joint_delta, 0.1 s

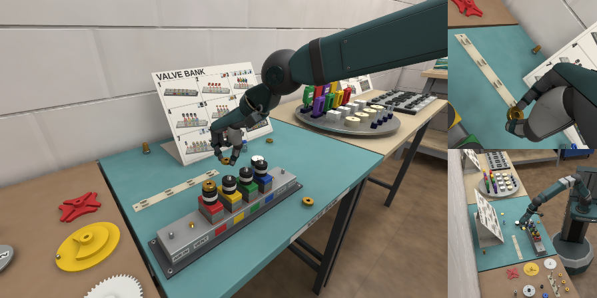R joints 49 29 80 33 0, 507 -488 95, 0 -1 -100, 66 -75 1, 9, tips 15 31 125, 15 64 125, 6 45 64. Torso joints 472. Base. Camera 600 -55 360, -17 -86 -47, -98 21 -2

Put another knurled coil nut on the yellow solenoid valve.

R471453523529498491t501511497i501490497m500500500 B500500500
